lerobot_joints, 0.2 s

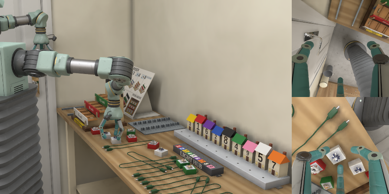R joints 62 91 -92 119 -124 75 130, 282 -471 32, -2 4 -100, 51 86 2, 62, tips 0 -39 146, 34 19 147, -34 19 147. L joints 111 7 -102 50 -108 118 -88, 614 70 340, 0 0 -100, 0 -100 0, 142, tips 0 82 147, 71 -41 147, -71 -41 147. Torso joints 444. Base. Camera -1396 -1044 666, 94 23 -24, 24 -97 1
{"right_j1.pos": 61.8, "right_j2.pos": 91.1, "right_j3.pos": -92.2, "right_j4.pos": 119.4, "right_j5.pos": -124.1, "right_j6.pos": 74.9, "right_j7.pos": 130.3, "right_grip.pos": 44, "right_thumb_x.pos": 0.0, "right_thumb_y.pos": -39.1, "right_thumb_z.pos": 146.4, "right_index_x.pos": 33.9, "right_index_y.pos": 19.3, "right_index_z.pos": 146.5, "right_middle_x.pos": -33.6, "right_middle_y.pos": 19.4, "right_middle_z.pos": 146.5, "left_j1.pos": 110.9, "left_j2.pos": 7.2, "left_j3.pos": -102.4, "left_j4.pos": 49.8, "left_j5.pos": -108.1, "left_j6.pos": 118.4, "left_j7.pos": -88.5, "left_grip.pos": 100, "left_thumb_x.pos": 0.0, "left_thumb_y.pos": 82.0, "left_thumb_z.pos": 146.6, "left_index_x.pos": 71.1, "left_index_y.pos": -41.0, "left_index_z.pos": 146.5, "left_middle_x.pos": -71.1, "left_middle_y.pos": -41.1, "left_middle_z.pos": 146.5, "t1.pos": 444.2, "forward.pos": 0.0, "left.pos": 0.0, "turn_left.pos": 0.0}

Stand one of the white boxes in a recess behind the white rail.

{"right_j1.pos": 60.6, "right_j2.pos": 90.1, "right_j3.pos": -93.1, "right_j4.pos": 118.4, "right_j5.pos": -124.5, "right_j6.pos": 72.7, "right_j7.pos": 131.5, "right_grip.pos": 44, "right_thumb_x.pos": 0.0, "right_thumb_y.pos": -38.6, "right_thumb_z.pos": 146.4, "right_index_x.pos": 34.2, "right_index_y.pos": 19.5, "right_index_z.pos": 146.6, "right_middle_x.pos": -33.4, "right_middle_y.pos": 19.6, "right_middle_z.pos": 146.4, "left_j1.pos": 110.9, "left_j2.pos": 7.3, "left_j3.pos": -102.4, "left_j4.pos": 49.9, "left_j5.pos": -108.1, "left_j6.pos": 118.4, "left_j7.pos": -88.4, "left_grip.pos": 100, "left_thumb_x.pos": 0.0, "left_thumb_y.pos": 82.0, "left_thumb_z.pos": 146.6, "left_index_x.pos": 71.1, "left_index_y.pos": -41.0, "left_index_z.pos": 146.5, "left_middle_x.pos": -71.1, "left_middle_y.pos": -41.1, "left_middle_z.pos": 146.5, "t1.pos": 444.2, "forward.pos": 0.0, "left.pos": 0.1, "turn_left.pos": 0.0}
